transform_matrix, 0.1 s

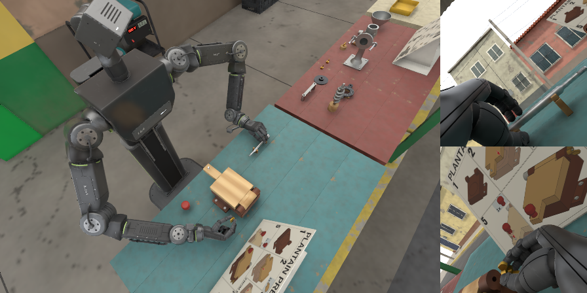R 558 -81 70, 12 99 -2, 96 -12 -26, 7, tips 12 28 105, 20 47 105, 5 48 105, -9 36 47, -18 35 42. L 440 318 28, 77 -4 -64, -64 3 -77, 21, tips 12 -21 105, 20 -55 105, 5 -55 105, -8 -34 55, -18 -33 50. Base. Camera 721 -224 923, -40 37 -84, 77 63 -9
right matrix: 0.259 0.958 0.124 0.558 -0.017 -0.124 0.992 -0.081 0.966 -0.259 -0.016 0.070; gripper: 0.007; thumb: 0.012 0.028 0.105; index: 0.020 0.047 0.105; middle: 0.005 0.048 0.105; ring: -0.009 0.036 0.047; little: -0.018 0.035 0.042
left matrix: -0.053 -0.640 0.766 0.440 -0.999 0.031 -0.043 0.318 0.004 -0.767 -0.641 0.028; gripper: 0.021; thumb: 0.012 -0.021 0.105; index: 0.020 -0.055 0.105; middle: 0.005 -0.055 0.105; ring: -0.008 -0.034 0.055; little: -0.018 -0.033 0.050
base: 0.000 0.000 0.000

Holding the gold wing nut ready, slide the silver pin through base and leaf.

right matrix: 0.258 0.958 0.124 0.558 -0.017 -0.124 0.992 -0.080 0.966 -0.259 -0.016 0.070; gripper: 0.000; thumb: 0.013 0.038 0.101; index: 0.019 0.041 0.103; middle: 0.005 0.043 0.103; ring: -0.009 0.035 0.047
left matrix: -0.053 -0.640 0.766 0.439 -0.999 0.031 -0.043 0.318 0.004 -0.767 -0.641 0.028; gripper: 0.016; thumb: 0.012 -0.023 0.105; index: 0.020 -0.051 0.105; middle: 0.005 -0.051 0.105
